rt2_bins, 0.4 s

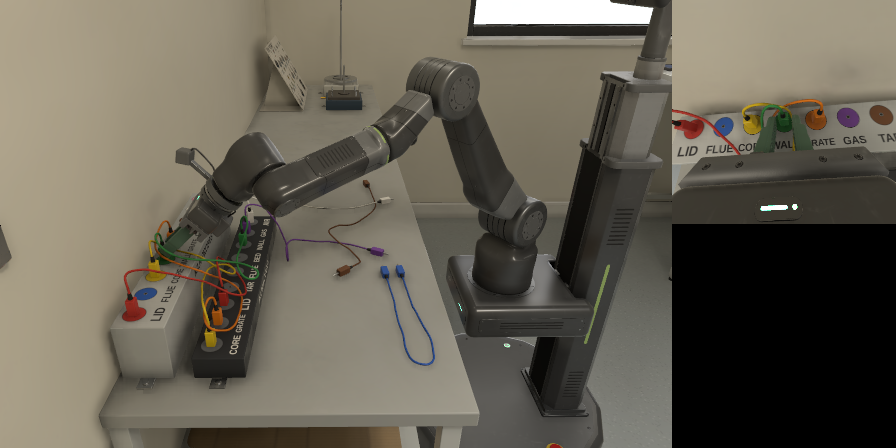R 777 295 131, 72 0 -69, 0 -100 -1, 22. Base. Camera 494 1053 567, -1 -89 -46, -100 1 0

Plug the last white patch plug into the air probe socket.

0 86 112 157 123 150 131 204 128 128 128
